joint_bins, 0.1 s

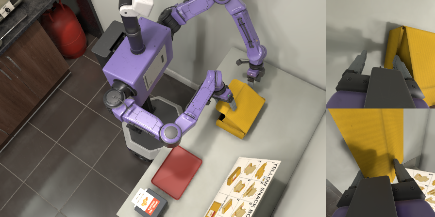R joints 86 9 89 98 -85 -111 40, 488 59 132, 46 -5 -89, 88 -9 46, 72. L joints 133 32 13 98 -20 -32 10, 556 267 75, 24 -26 -94, -11 -96 24, 78. Torso joints 779. Base. Camera 607 -582 1531, -26 31 -91, 87 50 -8

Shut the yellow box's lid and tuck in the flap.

127 128 131 125 135 130 123 169 128 128 128 128 128 128 128 211 129 128 128 128
